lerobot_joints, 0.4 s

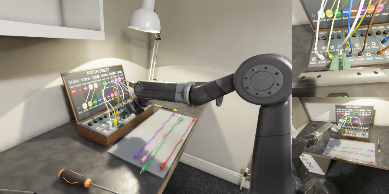R joints -15 26 74 17 35 -23, 692 138 843, 65 34 -68, 46 -89 0, 10. Torso joints 135. Camera 66 427 1183, 78 -52 -33, -54 -84 5
{"j1.pos": -14.5, "j2.pos": 26.0, "j3.pos": 73.7, "j4.pos": 16.6, "j5.pos": 35.2, "j6.pos": -22.7, "grip.pos": 9, "t1.pos": 135.3}

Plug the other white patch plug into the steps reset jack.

{"j1.pos": -15.9, "j2.pos": 31.9, "j3.pos": 66.2, "j4.pos": 14.4, "j5.pos": 36.2, "j6.pos": -20.1, "grip.pos": 0, "t1.pos": 135.3}
